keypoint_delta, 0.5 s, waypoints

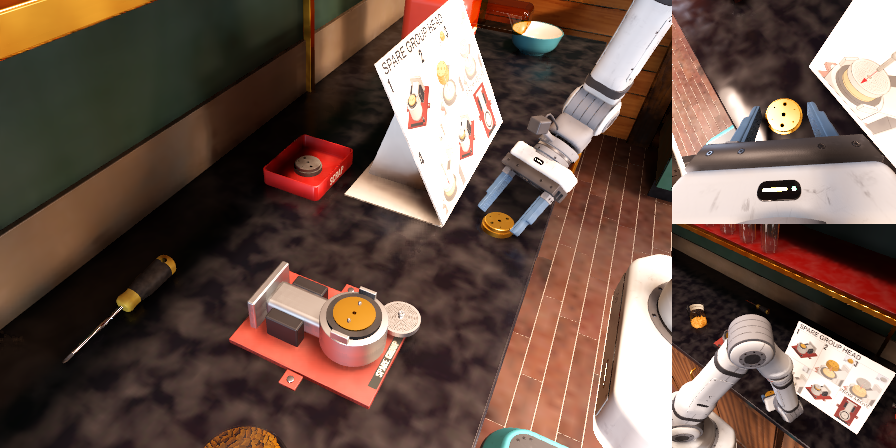R 298 560 685, -58 73 -36, -53 -1 85, 66. Base. Camera 1506, 2 65 76, 100 -2 0

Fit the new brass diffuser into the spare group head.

R499509500500500500500500500 B500500500
